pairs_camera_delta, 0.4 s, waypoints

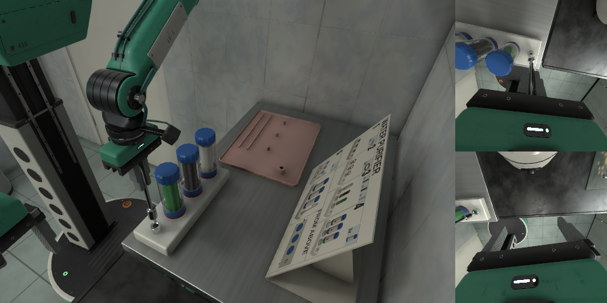R -286 176 364, 0 78 63, -38 59 -72, 110. L -182 65 582, 0 78 63, -47 55 -69, 9. Base. Camera 1429, -1 -78 -63

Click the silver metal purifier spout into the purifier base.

R: position x=+0 y=+0 z=+0 rotation rx=+0.0 ry=+0.0 rz=+0.0 | L: position x=+1 y=+11 z=+12 rotation rx=+0.0 ry=-0.1 rz=-0.1 grip=-9 | base forward=+0 left=+0 turn_left=+0.0
